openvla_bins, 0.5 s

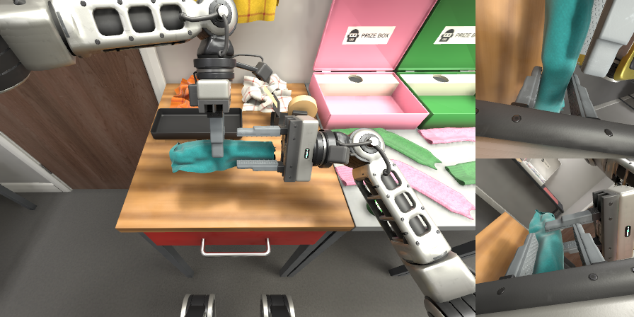R 10 -17 377, -100 0 -1, 0 -93 -37, 50. L -37 -23 402, 1 93 38, 0 38 -93, 36. Base. Head 0 52. Camera 1248, 0 -62 -79

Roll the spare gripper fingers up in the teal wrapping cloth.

128 123 139 128 128 128 115 128 128 128 128 128 128 71 128 128 128 128 128
